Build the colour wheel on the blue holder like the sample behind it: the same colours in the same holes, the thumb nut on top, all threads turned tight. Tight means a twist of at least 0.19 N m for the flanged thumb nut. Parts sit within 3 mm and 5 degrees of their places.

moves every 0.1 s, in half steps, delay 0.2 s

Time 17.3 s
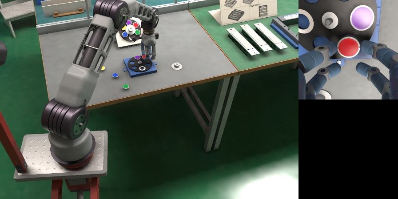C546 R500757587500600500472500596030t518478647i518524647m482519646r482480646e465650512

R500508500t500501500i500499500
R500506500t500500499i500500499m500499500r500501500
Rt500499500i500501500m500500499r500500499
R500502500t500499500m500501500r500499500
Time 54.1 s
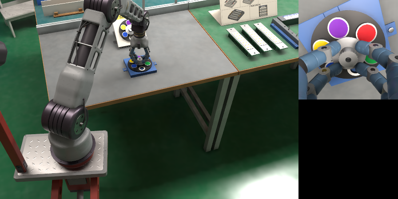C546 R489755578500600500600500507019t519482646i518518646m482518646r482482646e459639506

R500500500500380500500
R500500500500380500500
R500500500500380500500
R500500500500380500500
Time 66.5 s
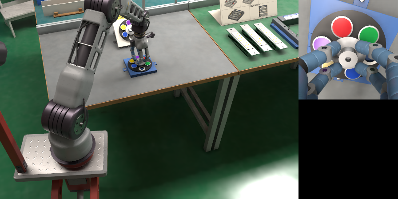C546 R489755578500600500566500425019t518482647i518518646m482517646r482483647e459639506

R500500500500382500500
R500500500500380500500
R500500500500380500500
R500500500500382500500
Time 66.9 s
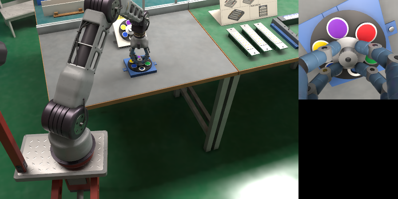C546 R489755578500600500600500505019t518482647i518517646m482517646r482483647e459639506

R500500500500382500500
R500500500500380500500
R500500500500380500500
R500500500498382501500
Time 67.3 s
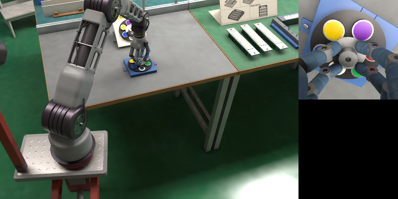C546 R489755578500600500559500581019t518482647i518517646m482517646r482483647e459639506

R500500500498382501500
R500502500500382500500
R500500500500382500500
R500500500500380500500
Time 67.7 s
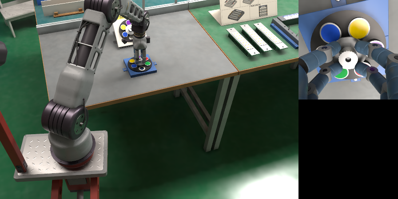C546 R489755578500600500474500597019t518482647i518517646m482517646r482483647e459639506

R500500500500380500500t500502500i500499500m500499500r500503500
R500500500500382500500t500505500i500496500m500496500r500506500
R500500500500390500500t500505500
R500500500500430500500t500505500i500496500m500496500r500506500
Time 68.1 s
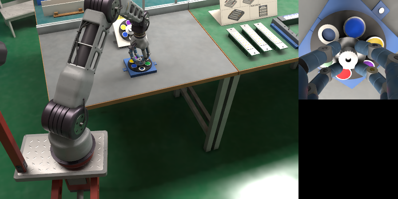C546 R489755578500600500408500540017t518483647i518517646m482517646r482484647e459639506

R500500500500474500500t500505500i500495500m500496500r500506500
Rt500505500m500496500r500506500
Rt500505500i500495500m500496500r500506499
R500500500500508500500t500505500i500495500m500495500
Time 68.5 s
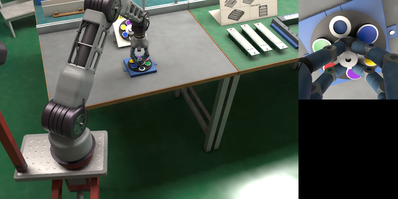C546 R489755578500600500400500498006t518490647i518512646m482512646r482491647e459639506

R500500500500548500500i500495500m500495500
R500502500500592500500i500495500m500495500
R500502500500612500500t500504498i500496498m500496498r500504498
R500502500500616500500t500509495i500491495m500490495r500510495
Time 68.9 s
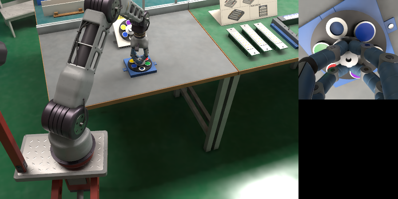C546 R489755578500600500403500523000t518493648i518507647m482509647r482494647e459639506

R500502500500616500500t500513493i500486492m500485492r500516492
R500502500500616500500t500513493i500485492m500484491r500517491
R500500500500616500500i500485492m500484492
R500500500500616500500r500516492
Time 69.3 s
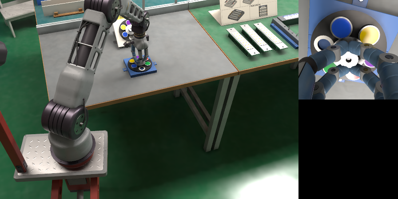C546 R489755578500600500454500589000t519495646i518506646m482507646r482496646e459639506

R500500500500616500500
R500500500500616500500
R500500500500616500500
R500500500502616499500
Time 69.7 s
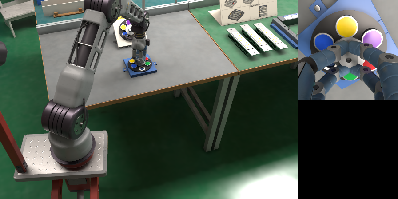C546 R489756578500600500538500592000t519495646i518506646m482507646r482496646e459639506

R500500500502616499500
R500500500500616500500
R500500500500616500500
R500500500500616500500
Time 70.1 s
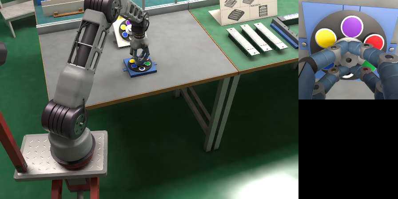C546 R489756578500600500595500530000t519495646i518506646m482507646r482496646e459639506

R500500500500616500500
R500500500500616500500t499512494
R498500501500618500500
R498500501500610500500i500489495
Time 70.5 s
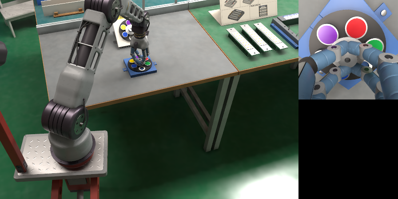C546 R489756578500600500585500447000t520496645i518503644m482509647r482499645e459639506

R500500500500568500500
R500498500500526500500
Rr500509495
hold
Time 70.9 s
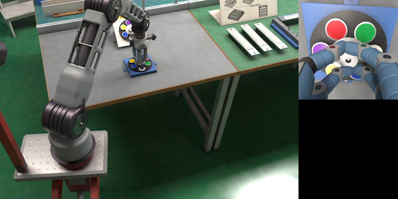C546 R489756578500600500538500408000t519493647i518501644m482510647r482502644e459639506

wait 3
R499498498
hold
hold
R499498498500520500500
R499498498500534500500
R499498498500526500500
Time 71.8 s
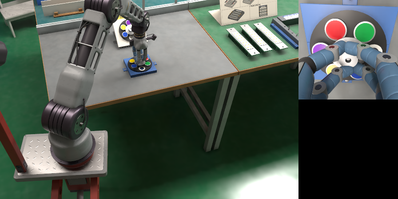C546 R489756578500600500538500407000t519492647i518501644m482511647r482502644e459639506

hold
hold
R499498498500520500500
R499498498500536500500
